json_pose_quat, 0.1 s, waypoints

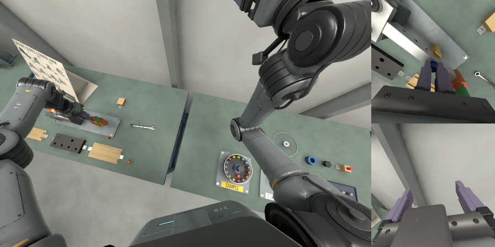R 538 -240 669, 99 0 -14, 0 -100 0, 94. L 595 509 145, 0 0 -100, 8 -100 0, 14. Base. Camera 211 -11 825, 30 -7 -95, -21 -98 0
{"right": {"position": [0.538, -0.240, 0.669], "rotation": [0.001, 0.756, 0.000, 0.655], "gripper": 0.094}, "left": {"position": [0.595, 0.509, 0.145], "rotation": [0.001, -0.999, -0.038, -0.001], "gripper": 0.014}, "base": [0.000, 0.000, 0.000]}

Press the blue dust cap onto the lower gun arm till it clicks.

{"right": {"rotation": [0.001, 0.757, 0.001, 0.653]}, "left": {"position": [0.595, 0.509, 0.141], "rotation": [0.003, -0.999, -0.038, -0.002], "gripper": 0.000}, "base": [0.000, 0.001, 0.000]}
